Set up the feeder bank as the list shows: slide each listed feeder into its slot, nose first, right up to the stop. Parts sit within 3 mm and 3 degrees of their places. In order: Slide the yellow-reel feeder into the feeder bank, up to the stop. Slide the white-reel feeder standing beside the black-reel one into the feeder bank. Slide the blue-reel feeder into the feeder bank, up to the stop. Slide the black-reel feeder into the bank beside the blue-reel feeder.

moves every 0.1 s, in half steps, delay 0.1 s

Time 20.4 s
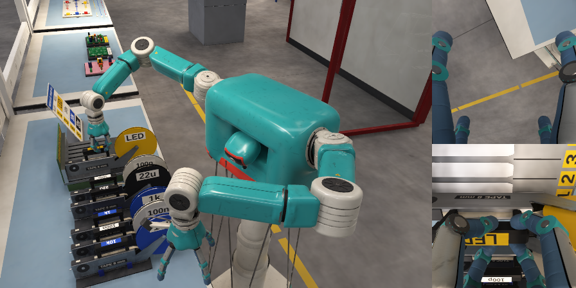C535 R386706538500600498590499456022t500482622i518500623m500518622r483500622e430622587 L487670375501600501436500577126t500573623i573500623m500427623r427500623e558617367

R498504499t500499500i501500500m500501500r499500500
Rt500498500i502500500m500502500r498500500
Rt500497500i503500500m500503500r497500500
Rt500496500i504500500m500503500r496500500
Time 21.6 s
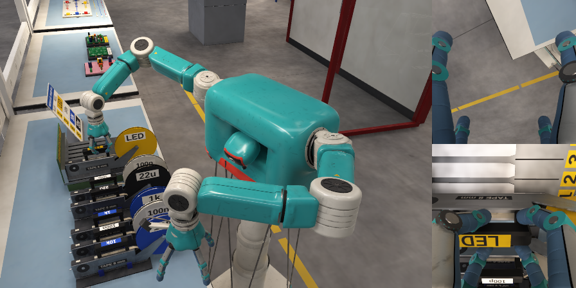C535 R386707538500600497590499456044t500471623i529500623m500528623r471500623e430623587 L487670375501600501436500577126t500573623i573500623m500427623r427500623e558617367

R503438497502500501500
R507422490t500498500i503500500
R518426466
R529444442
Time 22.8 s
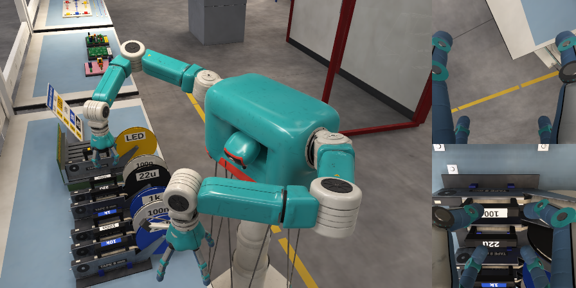C535 R400701506499600500590501456060t500463623i536500623m500537623r464500623e423621572 L487670375501600501436500577126t500573623i573500623m500427623r427500623e558617367

R506518495
R502504501500500500500
hold
hold
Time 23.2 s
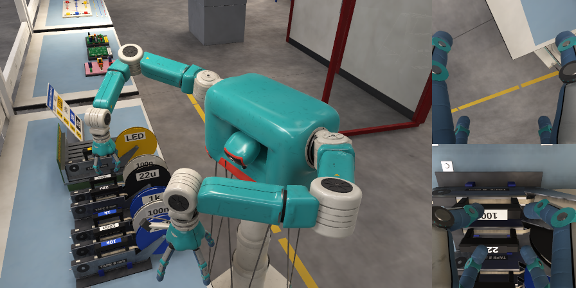C535 R400705505499600500590501456060t500463623i536500623m500537623r464500623e421623569 L487670375501600501436500577126t500573623i573500623m500427623r427500623e558617367

R502508501
R502522501t500504500i496500500m500496500r504500500
R501538502t500505500i495500500
R499548502i495500500m500495500r504500500
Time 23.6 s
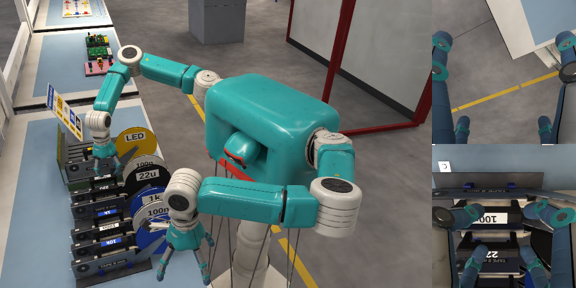C535 R400708505499600500590501456057t500465623i535500623m500536623r465500623e421625568 L487670375501600501436500577126t500573623i573500623m500427623r427500623e558617367

R499542502t500505500i495500500m500496500r504500500
R502530501t500505500i495500500m500496500r504500500
R502514501i495500500m500496500r504500500
Rt500505500i495500500m500496500r504500500
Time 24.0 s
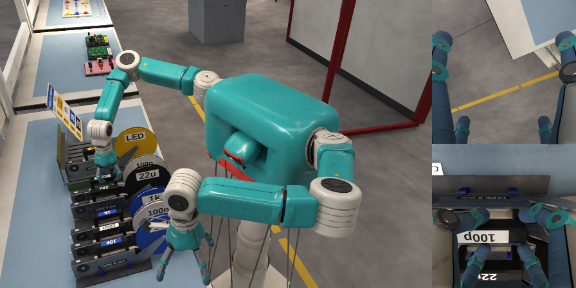C535 R400717505499600500590501456046t500471623i529500623m500531623r470500623e419629566 L487670375501600501436500577126t500573623i573500623m500427623r427500623e558617367

Rt500504500i495500500m500496500r504500500
Rt500505500i495500500m500496500r504500500
Rt500505500i495500500m500496500r504500500
Rt500504500i495500500m500496500r504500500
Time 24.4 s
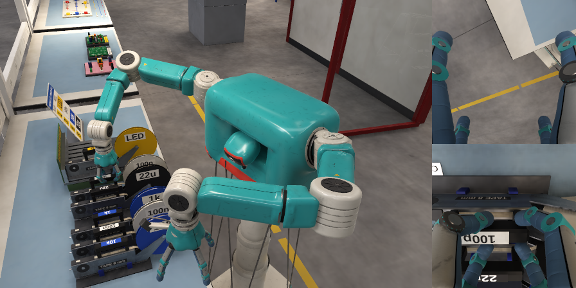C535 R400717505499600500590501456037t500477623i524500623m500526623r474500623e419629566 L487670375501600501436500577126t500573623i573500623m500427623r427500623e558617367

Rt500505500i495500500m500496500r504500500
Rt500499500i495500500m500496500r504500500
R502498501i494500500m500496500r504500500
Rt500498500i499500499m500496500r499500500
Rm500498500r499500500
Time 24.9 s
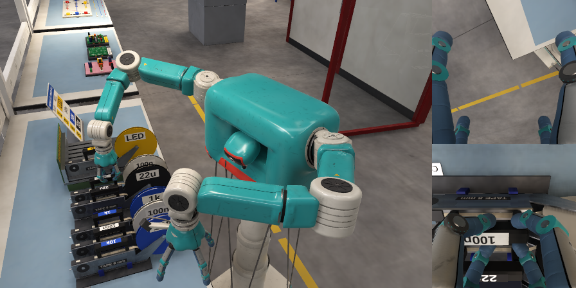C535 R400717505499600500590501456030t500478623i519500624m500522623r478500623e419629566 L487670375501600501436500577126t500573623i573500623m500427623r427500623e558617367

Rt500510496i484500492m500487494r514500494
Rt500520490i471500483m500474485r528500485
Rt500525484i463500473m500466475r535500476
R502494501t500522486m500467476
R502478501
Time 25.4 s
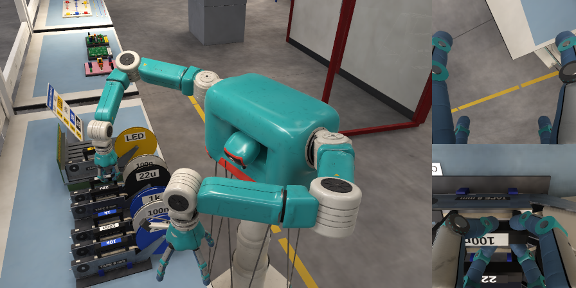C535 R400717505499600500590501456022t500483621i517500623m500519622r481500622e419629566 L487670375501600501436500577126t500573623i573500623m500427623r427500623e558617367

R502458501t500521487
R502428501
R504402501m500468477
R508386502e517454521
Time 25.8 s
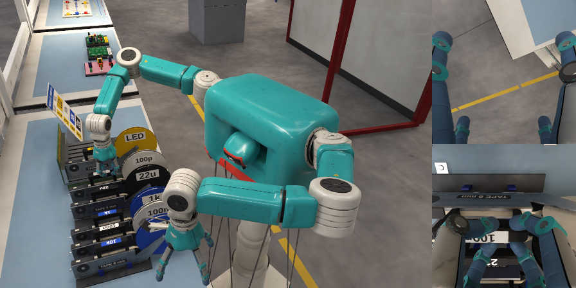C535 R400708505500600500590500456022t500483621i517500623m500519622r481500622e420626568 L486670375501600501436500577126t500573623i573500623m500427623r427500623e558617367

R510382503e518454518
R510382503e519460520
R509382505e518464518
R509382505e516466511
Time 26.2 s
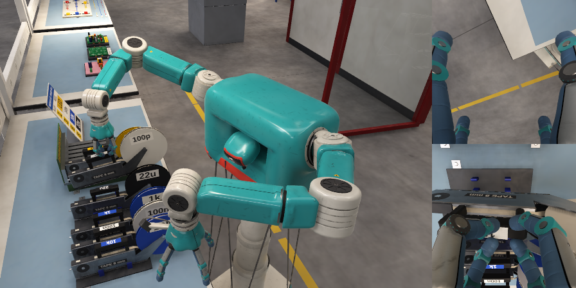C535 R402684506499600500590500456021t500485621i517500623m500519622r482500622e424617572 L487670375501600501436500577126t500573623i573500623m500427623r427500623e558617367

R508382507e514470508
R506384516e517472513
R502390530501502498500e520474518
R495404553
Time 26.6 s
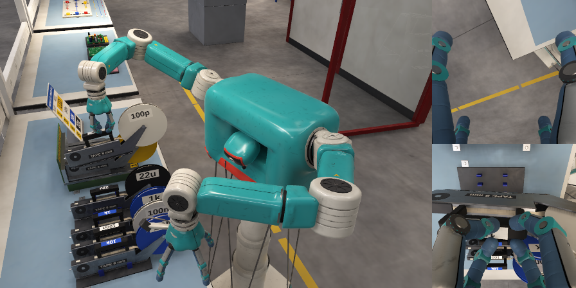C535 R403661508500600500590500456021t500485621i517500623m500519622r482500622e428611576 L487670375501600501436500577126t500573623i573500623m500427623r427500623e558617367

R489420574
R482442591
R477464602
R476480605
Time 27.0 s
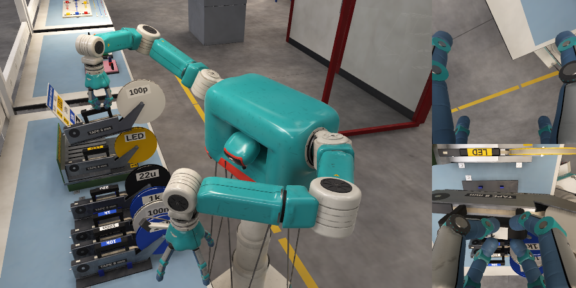C535 R400647525500600500590499456021t500485621i517500623m500519622r482500622e434609584 L487670375501600501436500577126t500573623i573500623m500427623r427500623e558617367

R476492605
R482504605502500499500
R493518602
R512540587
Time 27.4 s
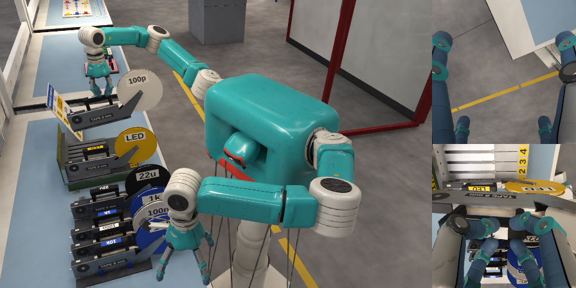C535 R395648548501600500590499456021t500485621i517500623m500519622r482500622e442613597 L487670375501600501436500577126t500573623i573500623m500427623r427500623e558617367

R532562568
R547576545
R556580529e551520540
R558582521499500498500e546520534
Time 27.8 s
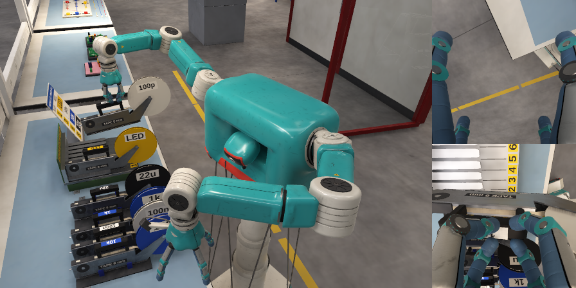C535 R402664561501600501590500456021t500485621i517500623m500519622r482500622e454617608 L487670375501600501436500577126t500573623i573500623m500427623r427500623e558617367

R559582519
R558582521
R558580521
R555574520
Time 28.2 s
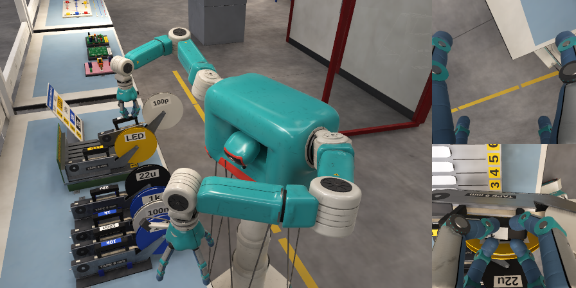C535 R415684565502600500590499456021t500485621i517500623m500519622r482500622e464620614 L487670375501600501436500577126t500573623i573500623m500427623r427500623e558617367

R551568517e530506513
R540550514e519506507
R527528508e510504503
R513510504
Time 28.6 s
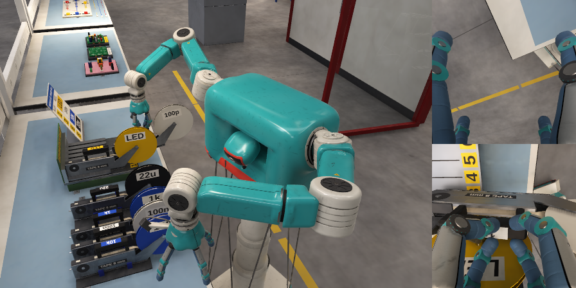C535 R424698568502600500590499456021t500485621i517500623m500519622r482500622e470620617 L487670375501600501436500577126t500573623i573500623m500427623r427500623e558617367

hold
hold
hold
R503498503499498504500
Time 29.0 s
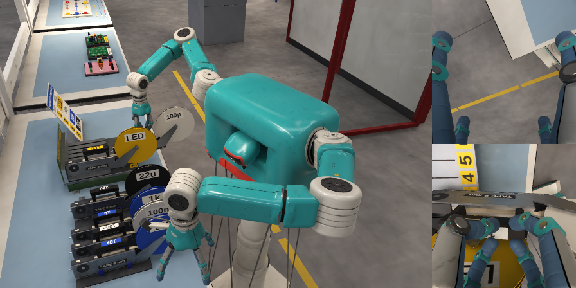C535 R425700569501600500590499456021t500485621i517500623m500519622r482500622e471620617 L487670375501600501436500577126t500573623i573500623m500427623r427500623e558617367

R503504503497498510500
R502506501497498510500
R498506499497498510500
R490502497
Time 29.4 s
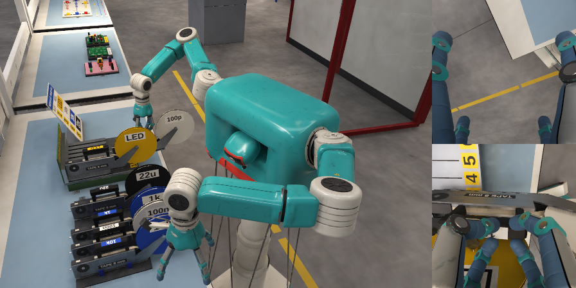C535 R425702569495600498590504457021t500485621i517500623m500519622r482500622e474621618 L487670375501600501436500577126t500573623i573500623m500427623r427500623e558617367

R485498494499498502500
R481496493
R479498492500500500500
R476498491
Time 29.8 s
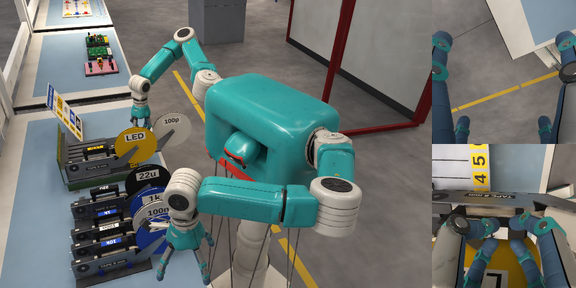C535 R421703568492600498590506458021t500485621i517500623m500519622r482500622e471620617 L487670375501600501436500577126t500573623i573500623m500427623r427500623e558617367

R472496490
R467496486
R459498484500500500500
R449498481499500502500
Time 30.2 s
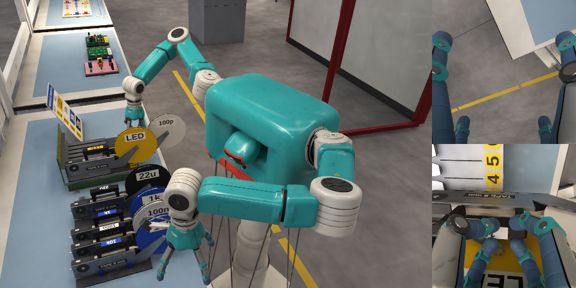C535 R415704565492600497590506457021t500485621i517500623m500519622r482500622e465620615 L487670375501600501436500577126t500573623i573500623m500427623r427500623e558617367

R443498479499500502500
R434498477
R427498473500500500500
R425500472
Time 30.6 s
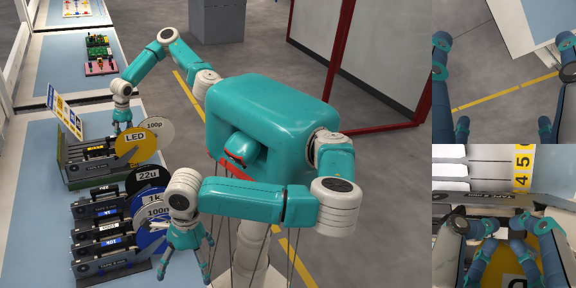C535 R401704561490599497590507457021t500485621i517500623m500519622r482500622e454619609 L487670375501600501436500577126t500573623i573500623m500427623r427500623e558617367

R427500473
R436500477
R447500483
R462500487
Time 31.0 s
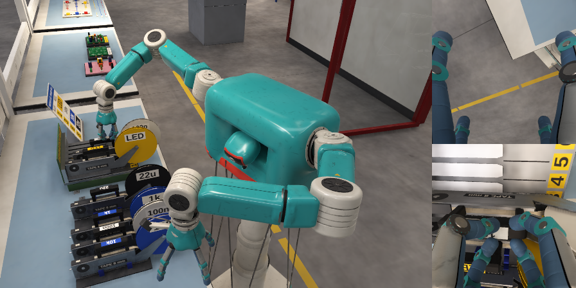C535 R387704555490599497590507457021t500485621i517500623m500519622r482500622e442618599 L487670375501600501436500577126t500573623i573500623m500427623r427500623e558617367

R474500490
R481500494
R483500495
R488500497
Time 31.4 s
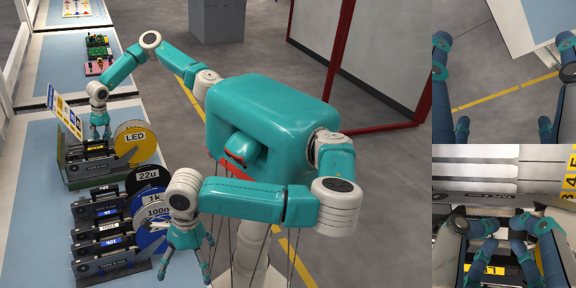C535 R381704554490599496590507457021t500485621i517500623m500519622r482500622e438619595 L487670375501600501436500577126t500573623i573500623m500427623r427500623e558617367

hold
hold
hold
R496504499499500502500t500517489i468500476m500470479r529500480
R498504499t500507496i482500489m500483491r516500491
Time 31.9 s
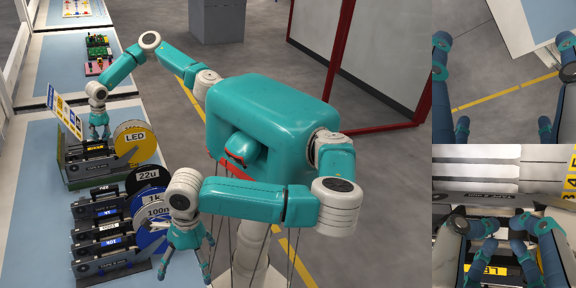C535 R381704554490599497590507457021t500485621i517500623m500519622r482500622e437619594 L487670375501600501436500577126t500573623i573500623m500427623r427500623e558617367

Rt500494501i502500498m500500499r499500499
Rt500489503i509500500m500507501r492500501
Rt500488503i510500500m500508501r491500502
Rt500489503i509500501m500508501r490500503
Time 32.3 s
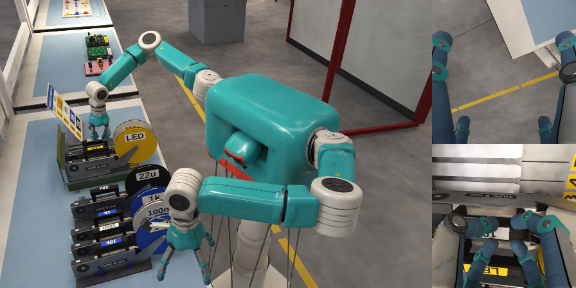C535 R380704553489599496590508457027t500481621i520500622m500521622r481500621e437619594 L487670375501600501436500577126t500573623i573500623m500427623r427500623e558617367

Rt500496501i504500501m500504501r496500501
Rt500501500i501500500m500501500r499500500
Ri499500500m500499500
Rr501500500
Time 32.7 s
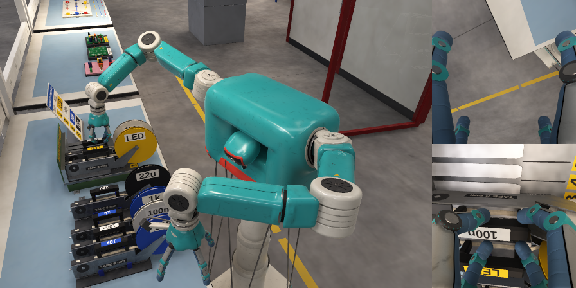C535 R380705553489599496590508457042t500472624i528500623m500527623r473500623e437619594 L487670375501600501436500577126t500573623i573500623m500427623r427500623e558617367

Ri499500500
hold
R501486502t500491500i508500500m500508500r492500500
R501466502t500490500i510500500m500510500r490500500
R505442491501500498500t500491500
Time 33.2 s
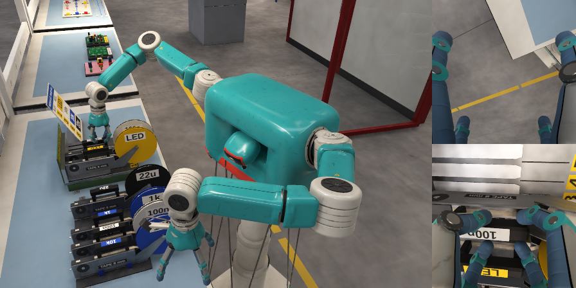C535 R381704554490599497590508457042t500472623i528500623m500527623r473500623e438619595 L487670375501600501436500577126t500573623i573500623m500427623r427500623e558617367

R512422474
R521428448501500498500
R532456420e483484472
R539482401501500498500
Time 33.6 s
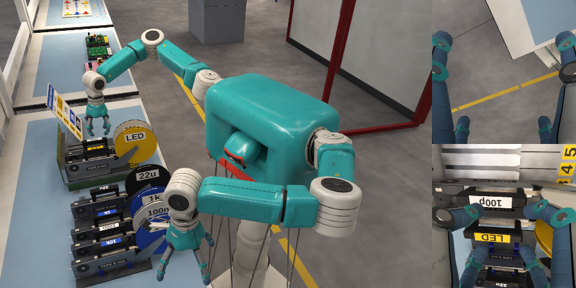C535 R383690548491600497590507457059t500463623i536500623m500536623r464500623e439617596 L487670375501600501436500577126t500573623i573500623m500427623r427500623e558617367

R540492397501500498500
R544498398501502496500
R544498398
R542498398501500498500
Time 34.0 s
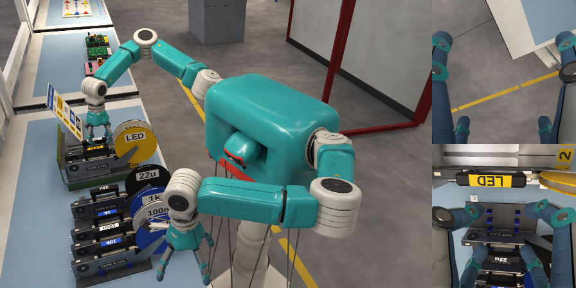C535 R391688525492600497590506457060t500463623i537500623m500536623r464500623e432613585 L487670375501600501436500577126t500573623i573500623m500427623r427500623e558617367

R542498398501500498500e467486420
R542498398501500498500e473482415
R542496398501500498500
R542498398
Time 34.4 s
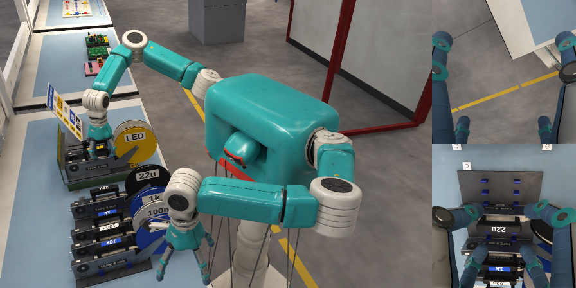C535 R399688503494600498590505457060t500463623i537500623m500536623r464500623e425610568 L487670375501600501436500577126t500573623i573500623m500427623r427500623e558617367

R542498398501500498500
R542498398
R542498398499500498500
R542496398499500498500
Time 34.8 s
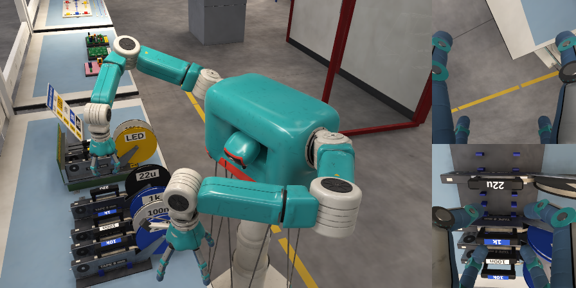C535 R408688480495600499590504457060t500463623i537500623m500536623r464500623e421610547 L487670375501600501436500577126t500573623i573500623m500427623r427500623e558617367

R542496400501500498500
R542498400e519506399
R542498398499500498500e525508401
R542502398
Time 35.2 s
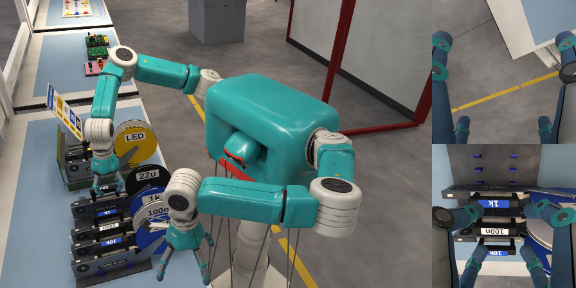C535 R416688457497600500590503457060t500463623i537500623m500536623r464500623e423612526 L487670375501600501436500577126t500573623i573500623m500427623r427500623e558617367

R542512400501502498500
R538534411
R532556426
R521564448498500499500
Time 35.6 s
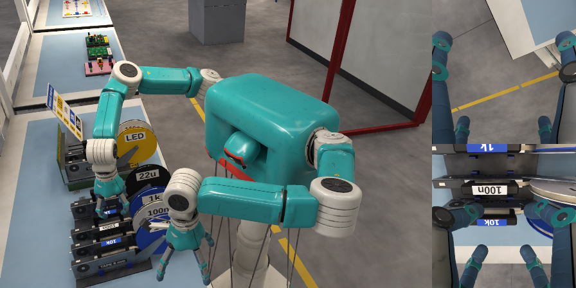C535 R425692436499600500590501456060t500463623i537500623m500536623r464500623e430618504 L487670375501600501436500577126t500573623i573500623m500427623r427500623e558617367

R513556470
R508536488
R503514497
R502500501500500500500
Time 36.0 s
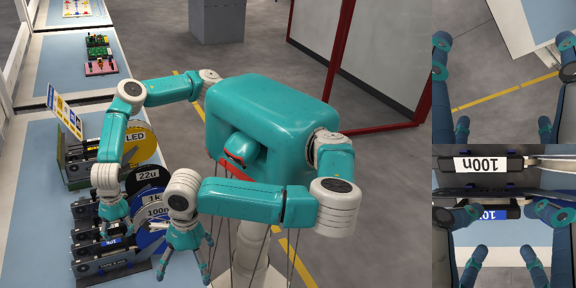C535 R428704427499600500590501456060t500463623i537500623m500536623r464500623e434627496 L487670375501600501436500577126t500573623i573500623m500427623r427500623e558617367

hold
hold
R502508501
R502522501t500505500i496500500m500496500r505500500
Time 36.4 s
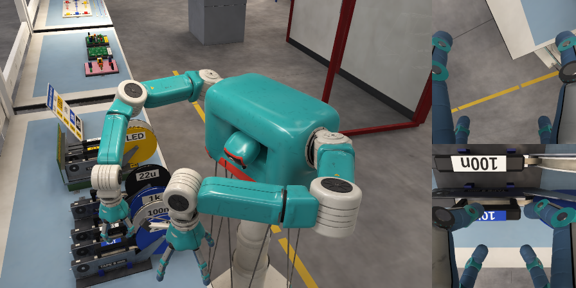C535 R428705427499600500590501456060t500463623i537500623m500536623r464500623e434628495 L487670375501600501436500577126t500573623i573500623m500427623r427500623e558617367

R501538502i495500500m500495500
R499546502498500499500t500505500i495500500m500495500r506500500
R500542500t500505500i495500500m500495500r506500500
R501530502t500505500i495500500m500495500r506500500
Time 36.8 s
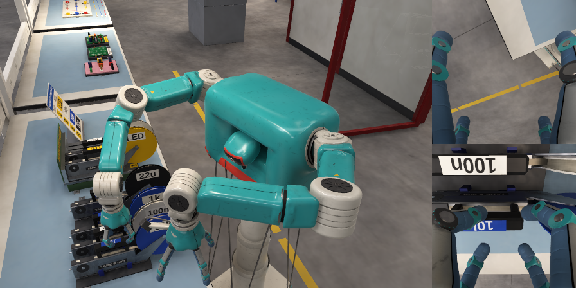C535 R428713427500600500590500456051t500468623i533500623m500532623r468500623e434633494 L487670375501600501436500577126t500573623i573500623m500427623r427500623e558617367

R502514501t500505500i495500500m500495500r506500500
Rt500505500i495500500m500495500r506500500
Rt500505500i495500500m500495500r506500500
R501496502t500505500i495500500m500495500r506500500
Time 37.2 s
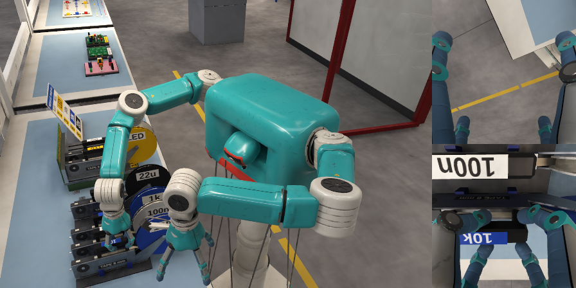C535 R428717427500600499590500456040t500474623i527500623m500527623r475500623e434636494 L487670375501600501436500577126t500573623i573500623m500427623r427500623e558617367

Rt500505500i495500500m500495500r506500500
Rt500505500i495500500m500495500r506500500
Ri495500500m500495500r501500500
Rt500500499i495500500m500495500r501500499
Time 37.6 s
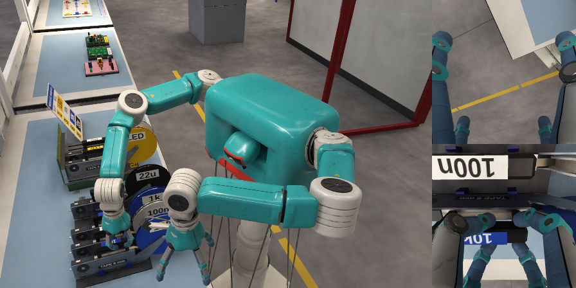C535 R428717427500600499590500456029t500479624i522500623m500522623r480500624e434635494 L487670375501600501436500577126t500573623i573500623m500427623r427500623e558617367

Rt500502499i498500499m500499499r503500498
Rt500512495i485500493m500485493r518500492
Rt500522489i472500483m500473483r530500482
Rt500527483i464500474m500465475r537500473
Rm500467476
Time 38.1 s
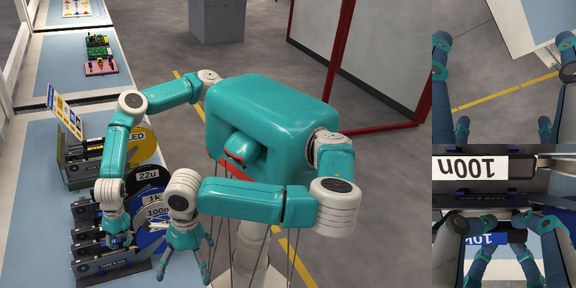C535 R428717427500600499590500456022t500482623i519500623m500518622r482500623e434635494 L487670375501600501436500577126t500573623i573500623m500427623r427500623e558617367

Ri466500475
R502492501
R502478501
R502458501500500500500
R502428501
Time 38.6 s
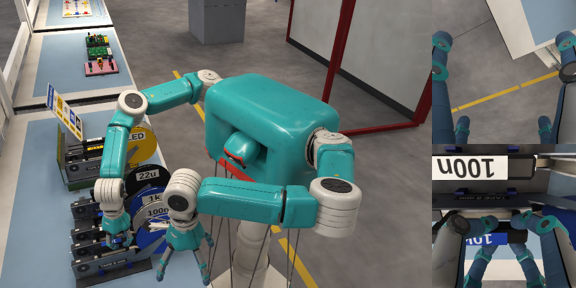C535 R428717427500600500590500456022t500482622i519500623m500517622r482500623e434635494 L486670375501600501436500577126t500573623i573500623m500427623r427500623e558617367

R506406502
R507384504
R509378505
R509378505
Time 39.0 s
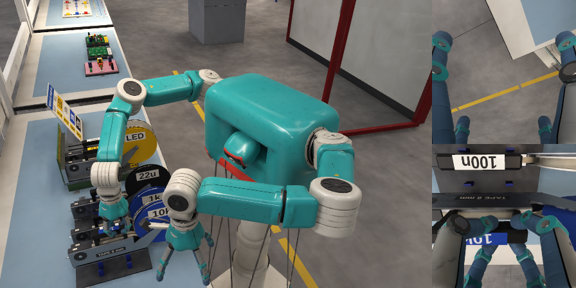C535 R428699427500600499590500456022t500482622i519500623m500517622r482500623e434624497 L487670375501600501436500577126t500573623i573500623m500427623r427500623e558617367

R511382505
R507382510
R505384518
R498390535
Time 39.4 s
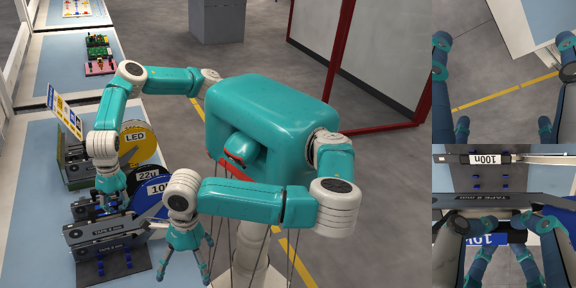C535 R430675428500600499590499456022t500482622i519500623m500517622r482500623e435611500 L487670375501600501436500577126t500573623i573500623m500427623r427500623e558617367

R493400554
R485416575
R479432588
R474452597
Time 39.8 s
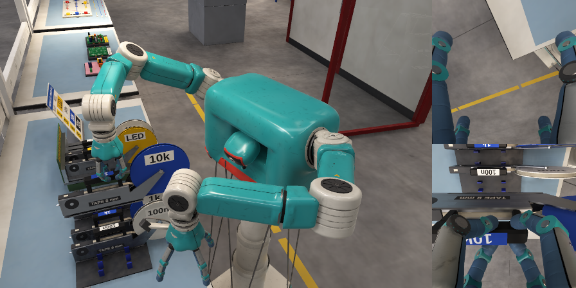C535 R428655439500600499590499456022t500482622i519500623m500517622r482500623e433600512 L487670375501600501436500577126t500573623i573500623m500427623r427500623e558617367

R471466602
R469478606502500499500e484488597
R468484605e488494599
R468488605e490502599
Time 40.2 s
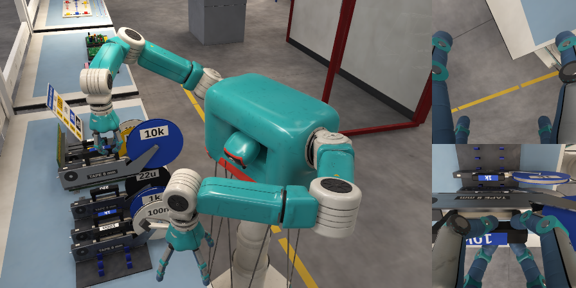C535 R422649461501600499590499456022t500482622i519500623m500517622r482500623e429596533 L487670375501600501436500577126t500573623i573500623m500427623r427500623e558617367

R468490605e494506598
R468492605e501510598
R469492606e508514596
R469492606e513518593
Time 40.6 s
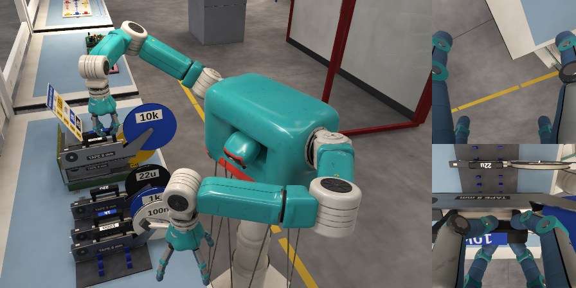C535 R415649484501600500590499456022t500482622i519500623m500517622r482500623e428598555 L486670375501600501436500577126t500573623i573500623m500427623r427500623e558617367

R468490605500500500500e516520588
R468490603e520522583
R468492605e523524578
R468492605e527524572
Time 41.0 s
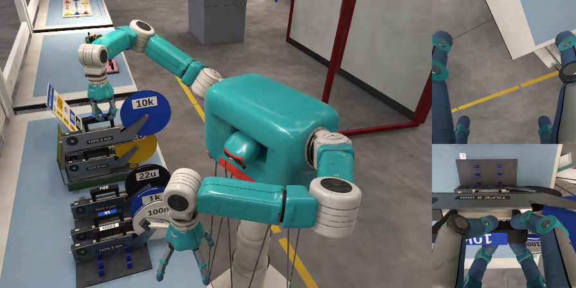C535 R407649506501600499590499456022t500482622i519500623m500517622r483500623e431602574 L487670375501600501436500577126t500573623i573500623m500427623r427500623e558617367

R468490603e529524567
R470490604500500500500e528526560
R470492604e530524554
R468492603
